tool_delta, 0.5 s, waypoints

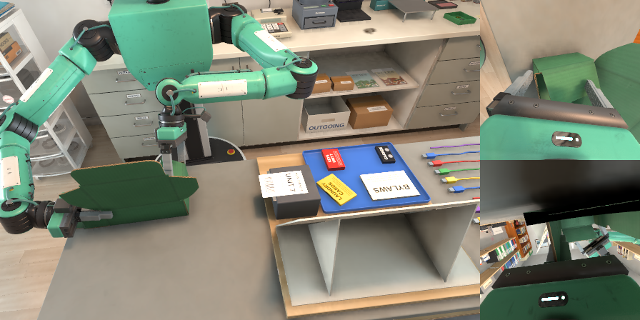R -377 602 421, 97 19 13, -13 2 99, 3. L -210 569 544, -4 89 -45, -6 -46 -89, 108. Base. Camera 659, -4 71 70, 100 5 0

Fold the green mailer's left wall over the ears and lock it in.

R502501501499502500497 L502511507502500501499 B500500500
